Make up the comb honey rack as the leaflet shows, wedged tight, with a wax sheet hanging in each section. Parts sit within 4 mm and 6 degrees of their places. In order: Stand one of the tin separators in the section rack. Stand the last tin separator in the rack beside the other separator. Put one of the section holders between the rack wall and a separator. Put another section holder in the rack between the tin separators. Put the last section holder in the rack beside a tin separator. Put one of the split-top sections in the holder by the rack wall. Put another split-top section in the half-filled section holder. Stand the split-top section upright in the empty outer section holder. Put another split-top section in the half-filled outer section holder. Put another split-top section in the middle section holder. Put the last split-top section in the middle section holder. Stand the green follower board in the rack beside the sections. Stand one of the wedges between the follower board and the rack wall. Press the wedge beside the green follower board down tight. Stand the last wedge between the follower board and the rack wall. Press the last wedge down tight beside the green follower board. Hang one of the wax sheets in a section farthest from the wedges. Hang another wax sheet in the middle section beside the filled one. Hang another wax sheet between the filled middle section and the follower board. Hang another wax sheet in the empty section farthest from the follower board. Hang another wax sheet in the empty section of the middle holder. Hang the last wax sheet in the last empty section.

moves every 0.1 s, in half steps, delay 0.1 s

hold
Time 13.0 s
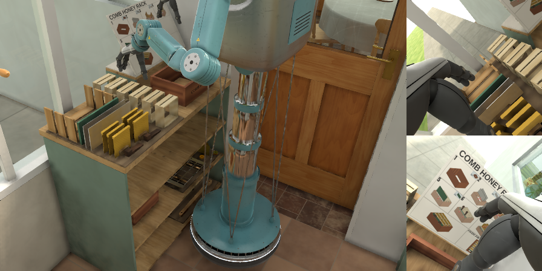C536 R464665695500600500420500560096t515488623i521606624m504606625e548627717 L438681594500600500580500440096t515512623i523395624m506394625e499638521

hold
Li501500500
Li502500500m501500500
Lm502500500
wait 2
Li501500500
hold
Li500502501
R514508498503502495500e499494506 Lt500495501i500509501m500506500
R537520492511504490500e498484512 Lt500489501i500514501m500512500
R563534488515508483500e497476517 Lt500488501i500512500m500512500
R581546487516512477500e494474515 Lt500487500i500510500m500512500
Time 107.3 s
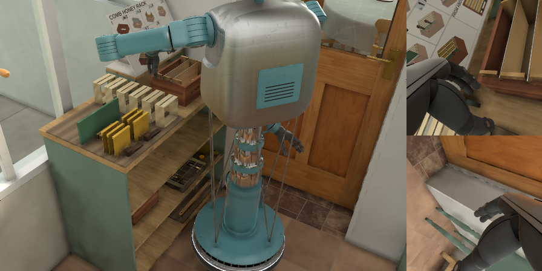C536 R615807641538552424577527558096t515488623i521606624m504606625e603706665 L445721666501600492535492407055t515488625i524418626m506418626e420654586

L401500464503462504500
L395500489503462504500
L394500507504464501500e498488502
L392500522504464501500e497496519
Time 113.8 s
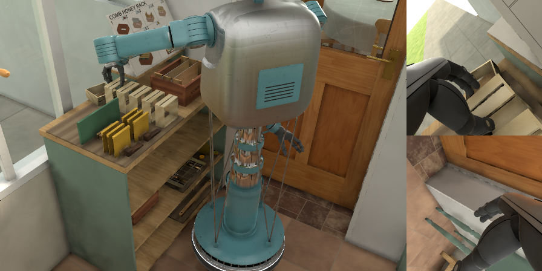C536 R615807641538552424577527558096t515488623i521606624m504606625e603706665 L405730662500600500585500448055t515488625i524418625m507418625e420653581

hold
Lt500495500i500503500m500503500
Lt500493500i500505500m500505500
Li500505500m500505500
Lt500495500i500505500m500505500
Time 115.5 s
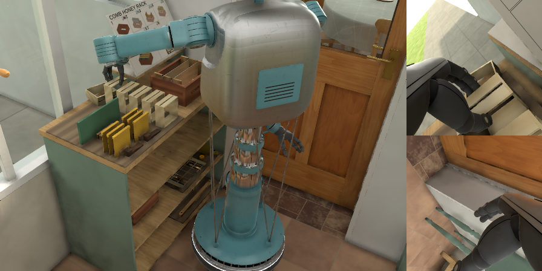C536 R615807641538552424577527558096t515488623i521606624m504606625e603706665 L405727662500600500585500448041t515481624i524425626m507424625e420653581

L502406500
L512398498
L527400493
L559420488498500500500
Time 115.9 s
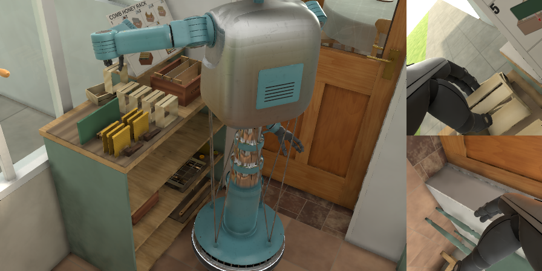C536 R615807641538552424577527558096t515488623i521606624m504606625e603706665 L407707662500600500585500448041t515481624i524425626m507424625e419647577

L585446484
L602468489496500501500e496496523
L608480500496500501500e496508549
L602486528496500501500e500522587
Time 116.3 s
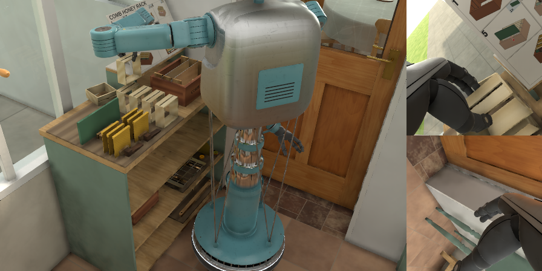C536 R615807641538552424577527558096t515488623i521606624m504606625e603706665 L425696659499600499585500448041t515481624i524425626m507424625e419644577

L592492554496500501500
L578498578496500501500
L566500592496500501500
L558500596496500501500
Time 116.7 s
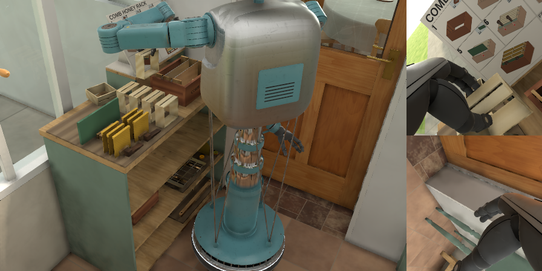C536 R615807641538552424577527558096t515488623i521606624m504606625e603706665 L443694672498600496585500448041t515481624i524425626m507424625e420650598

L556500596e545508612
L556506596498500502500
L551514591
L542522572
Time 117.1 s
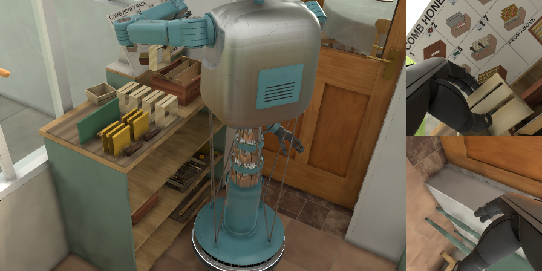C536 R615807641538552424577527558096t515488623i521606624m504606625e604706665 L455695692497600493586499448041t515481624i524425626m507424625e430653623

L529524550500500500500
L512518526
hold
hold
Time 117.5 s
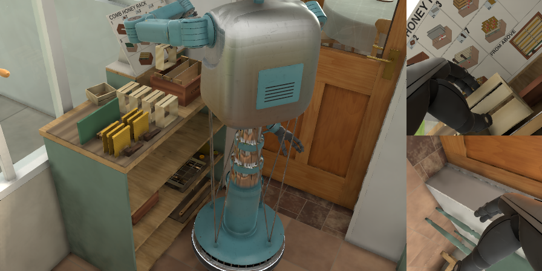C536 R615807641538552424577527558096t515488623i521606624m504606625e604706665 L460699701497600493586499448041t515481624i524425626m507424625e438655634

hold
L502506498504502501500
L503512495507502503500
L501514496
